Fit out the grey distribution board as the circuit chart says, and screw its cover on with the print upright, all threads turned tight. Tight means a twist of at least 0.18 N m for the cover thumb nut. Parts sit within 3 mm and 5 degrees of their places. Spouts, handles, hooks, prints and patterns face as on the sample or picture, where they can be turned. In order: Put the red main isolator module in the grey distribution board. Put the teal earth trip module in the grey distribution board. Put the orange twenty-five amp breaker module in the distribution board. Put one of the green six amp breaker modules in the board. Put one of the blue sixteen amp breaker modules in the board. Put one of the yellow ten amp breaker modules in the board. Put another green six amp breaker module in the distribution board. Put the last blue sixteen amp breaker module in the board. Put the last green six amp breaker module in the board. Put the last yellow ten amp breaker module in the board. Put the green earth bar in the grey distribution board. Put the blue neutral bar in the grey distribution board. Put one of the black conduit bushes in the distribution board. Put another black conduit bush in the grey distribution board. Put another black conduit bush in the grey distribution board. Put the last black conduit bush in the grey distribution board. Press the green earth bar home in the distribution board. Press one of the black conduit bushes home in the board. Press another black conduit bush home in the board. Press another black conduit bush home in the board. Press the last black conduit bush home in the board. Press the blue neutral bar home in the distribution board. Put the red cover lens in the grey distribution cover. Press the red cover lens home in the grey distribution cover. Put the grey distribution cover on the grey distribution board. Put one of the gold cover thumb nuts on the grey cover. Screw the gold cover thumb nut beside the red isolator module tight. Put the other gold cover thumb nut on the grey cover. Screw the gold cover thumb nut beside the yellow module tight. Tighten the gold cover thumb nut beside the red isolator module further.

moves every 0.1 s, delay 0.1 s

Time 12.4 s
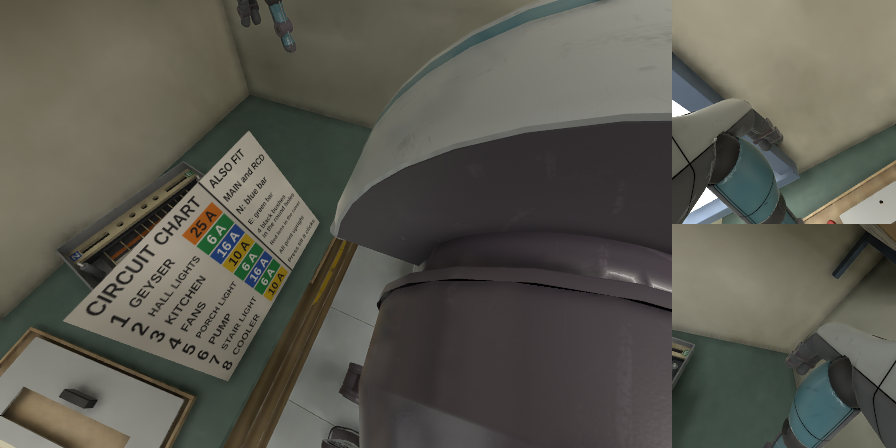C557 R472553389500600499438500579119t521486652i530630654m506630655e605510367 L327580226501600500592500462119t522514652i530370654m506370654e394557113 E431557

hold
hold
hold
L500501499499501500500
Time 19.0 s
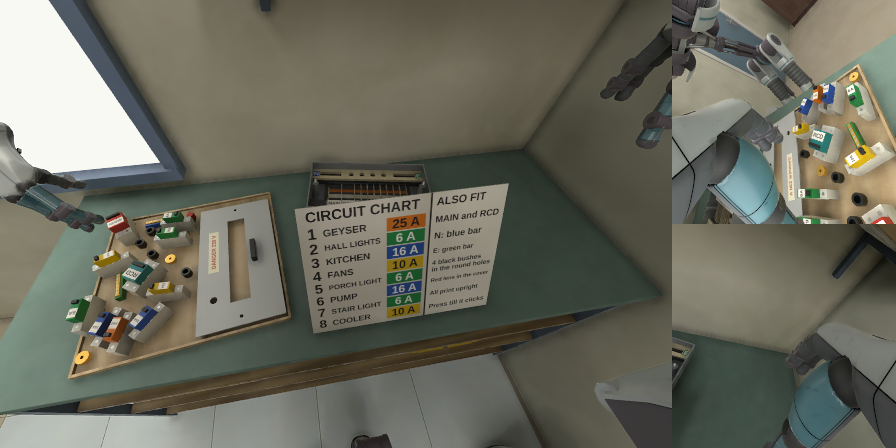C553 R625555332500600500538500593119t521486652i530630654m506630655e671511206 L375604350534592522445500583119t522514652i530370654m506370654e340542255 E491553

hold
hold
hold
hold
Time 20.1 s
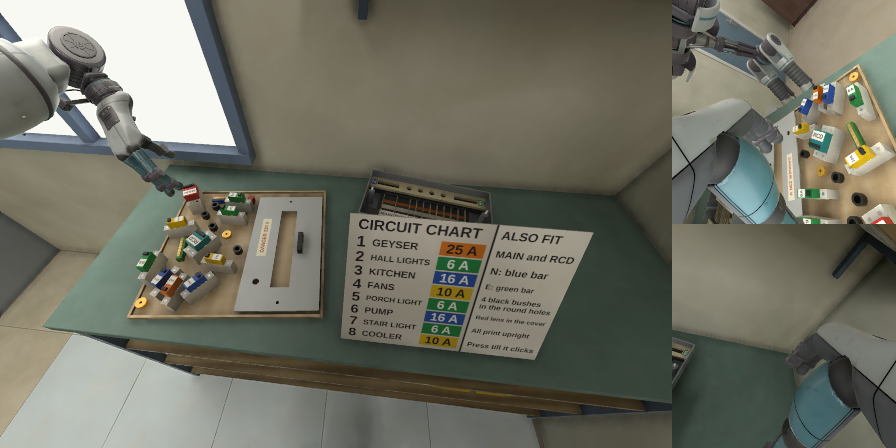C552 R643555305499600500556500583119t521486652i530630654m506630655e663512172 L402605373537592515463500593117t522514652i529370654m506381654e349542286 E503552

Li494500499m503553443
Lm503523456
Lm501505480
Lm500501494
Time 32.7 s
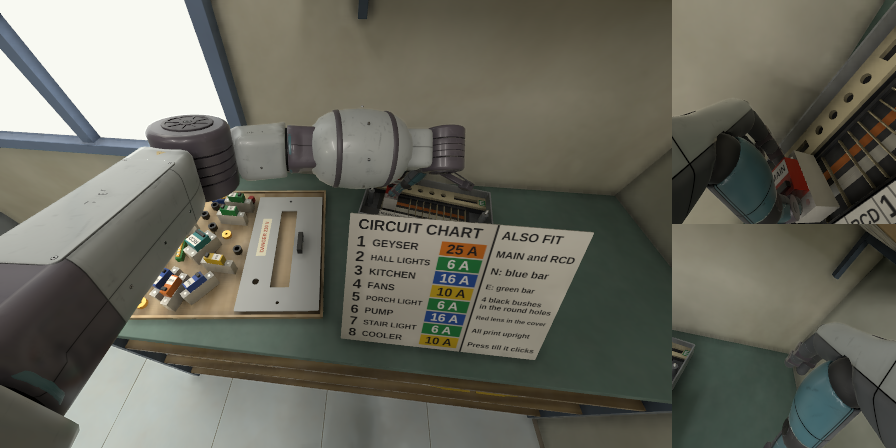C552 R643555305499600500556500583119t521486652i530630654m506630655e663512172 L548632385461591513469500405023t522474653i523414655m509445579e447567334 E503552

hold
L499503500
L499507500499500500500
L499507500
L500505500
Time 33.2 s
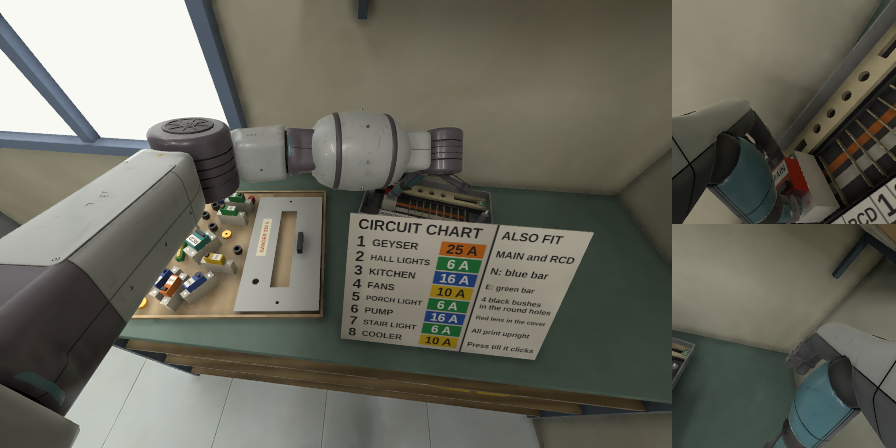C552 R643555305499600500556500583119t521486652i530630654m506630655e663512172 L547634385461591512469499405023t522474653i523414655m509445579e447568334 E503552

L500506500
L500508500
L500511500
L500515500
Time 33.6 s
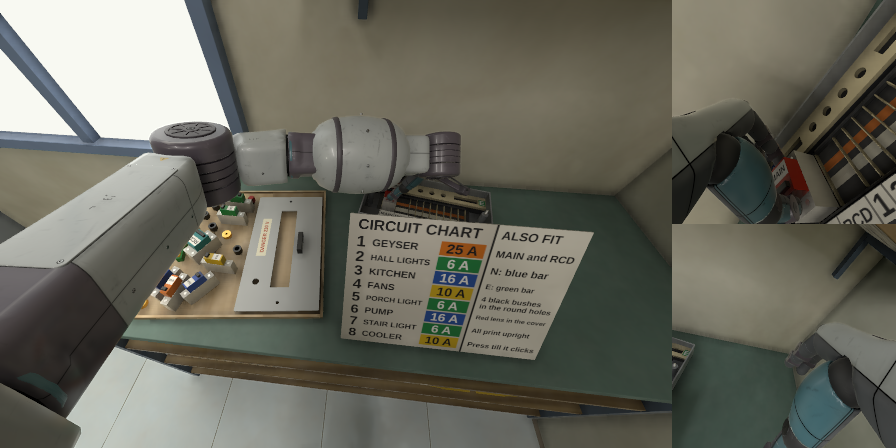C552 R643555305500600500556500583119t521486652i530630654m506630655e663512173 L547636386461591512469499405023t521473653i523414655m509445579e447570334 E503552

L499519499t504483497m500499500
L499523500t503484497e500508498
L499522500e500507498
L499524500e498509497
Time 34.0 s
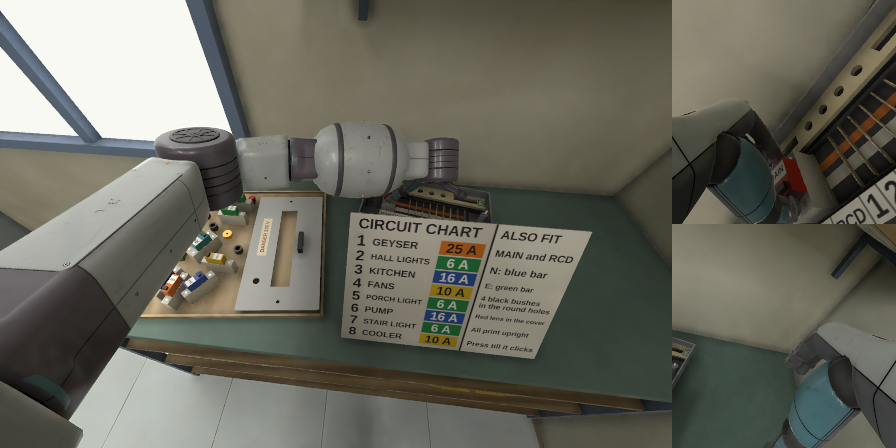C552 R643555305500600500556500583119t521486652i530630654m506630655e664512174 L548639387461591513469500405024t520474653i522414654m509444578e448571334 E503552

L499522501e498508498
L498518501
L498509501
L498501500
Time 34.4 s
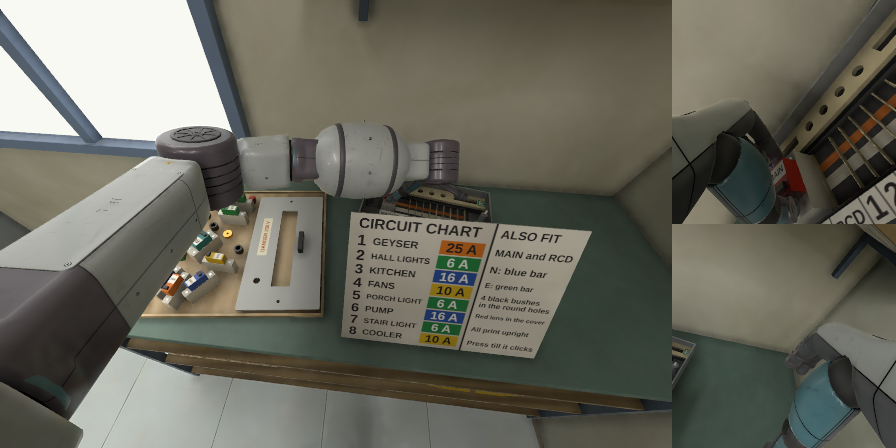C552 R643555305500600500556500583119t521486652i530630654m506630655e664512174 L548639387461591514470501405024t519474653i522414654m509444578e449571334 E503552

L499499500
L499500500499501500500
hold
hold
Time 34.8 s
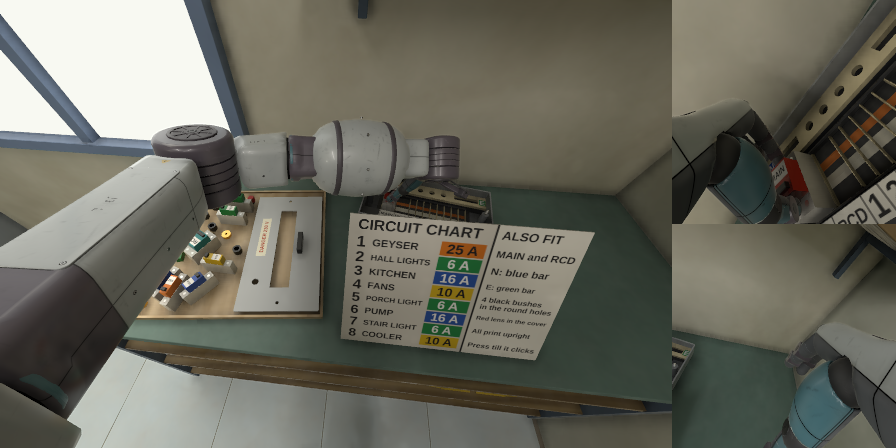C552 R643555305499600500556500583119t521486652i530630654m506630655e663512172 L547638385461591512469499405024t521474653i523414654m509444578e447570333 E503552

L500500500t500487498i501512498
L500499500t500496499i500504499
L500498500t500501500i501500500
L499496500i500499500
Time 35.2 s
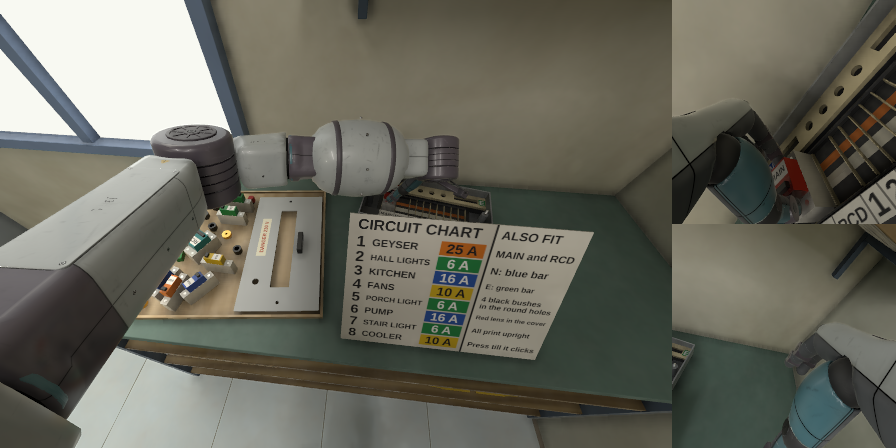C552 R643555305499600500556500583119t521486652i530630654m506630655e663512172 L547638385461591512468499405025t521474653i522413655m509444578e447571333 E503552

L499491500t500501500
L498487499500501500500i500499500
L492483496500506499500t500503500i500498500e482488502
L483482493499512499500t500506500i499493500m500501504e465485501
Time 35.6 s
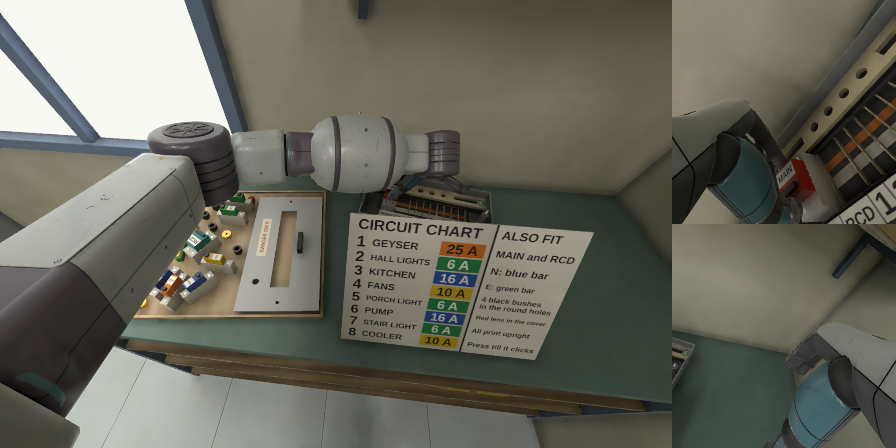C552 R643555305499600500556500583119t521486652i530630654m506630655e663512172 L547634386461591513468499405027t521476653i522412655m509444578e446569334 E503552

L469486490498521497500t500509500i499490500m500502509e441487496
L458495486497529496500t500510500i499488500m500502509e421491488
L450499484497534496500m500500507e411491479
L448499483496536496500t500503500i500495500m500500505e413487473
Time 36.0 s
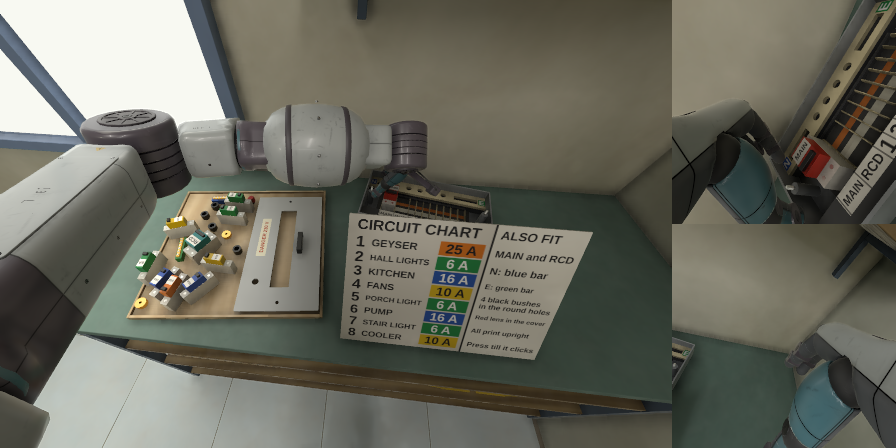C552 R643555305499600500556500583119t521486652i530630654m506630655e663512172 L535629382469593521441499419040t521485653i522401655m509446587e422564332 E503552

L449500483495536497500m500500504e420483469
L451501484495535497500e432479469
L457501487495531497500e447476473
L463501489495526498500e464468481
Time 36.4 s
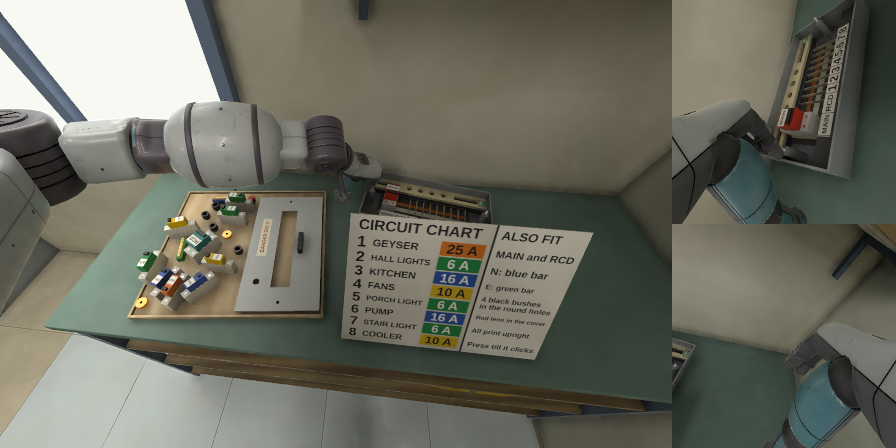C552 R643555305499600500556500583119t521486652i530630654m506630655e663512172 L515629375486595529408499460046t521488653i522396655m509446592e389557321 E503552

L468500491496523499500e476460487
L469500492496521499500e482464489
L469501492496521500500e482483487
L469501492496521500500e481502485
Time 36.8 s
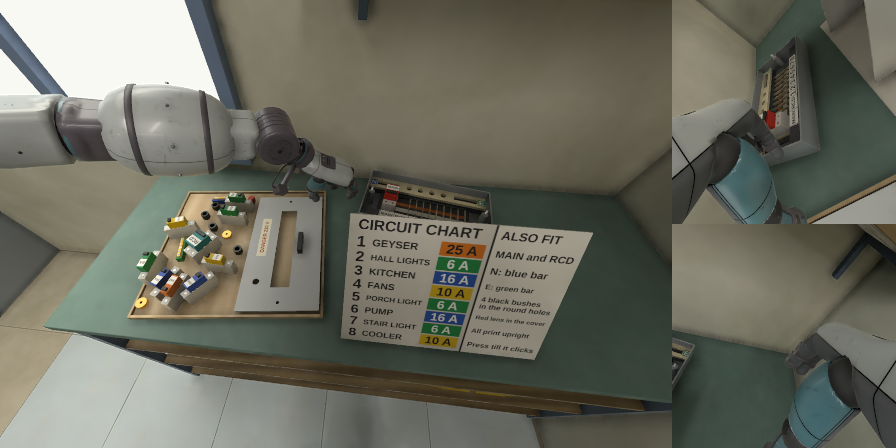C552 R643555305499600500556500583119t521486652i530630654m506630655e663512172 L500629371499596528400500495046t521488653i522396655m509446592e376542314 E503552

L470500492496521500500e484512486
L466501491496524501500e486515487
L460501489495529501500e488514488
L455501487495533502500e492513491
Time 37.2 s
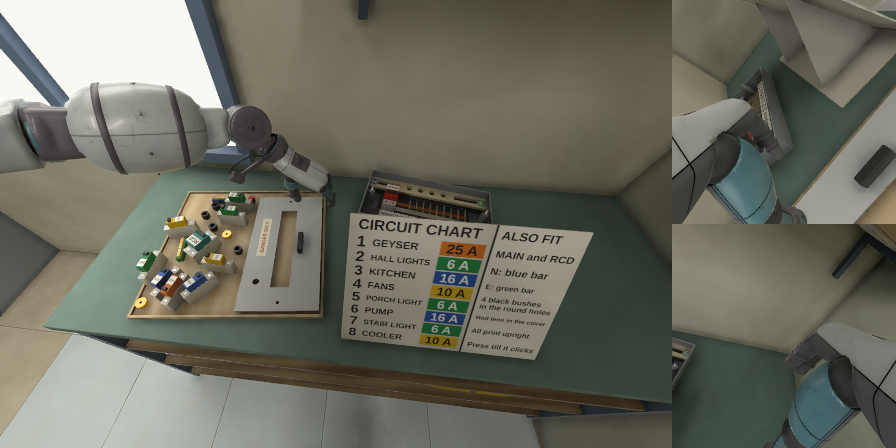C552 R643555305499600500556500583119t521486652i530630654m506630655e663512172 L487628368506597523404500528046t521488653i522396655m509446592e368545308 E503552

L451500486495536502500e496507495
L448501485495538503500e500501500
L448501485496539505500e502497503
L448500486496539506500e503495504
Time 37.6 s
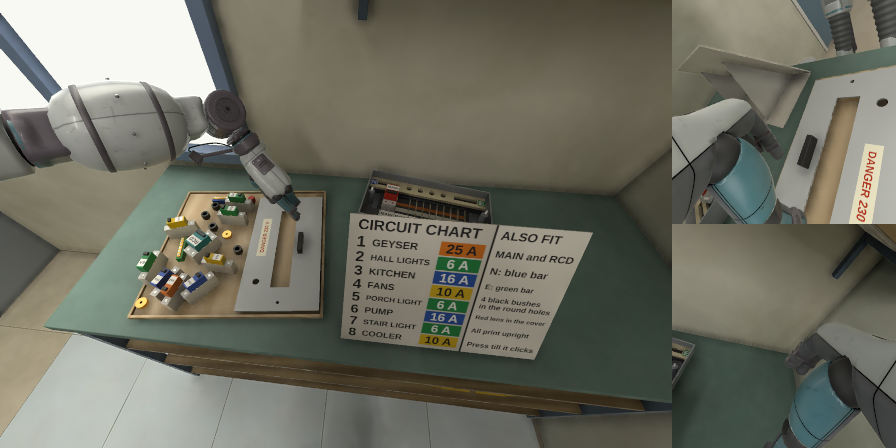C552 R643555305499600500556500583119t521486652i530630654m506630655e663512173 L466629361514598512431501572046t521488653i522396655m509446592e365549304 E503552

L448500485497539506500e503494503
L449500485498539506500e501492501
L449500484498539507500e498491499
L449501484499539507500e494492495
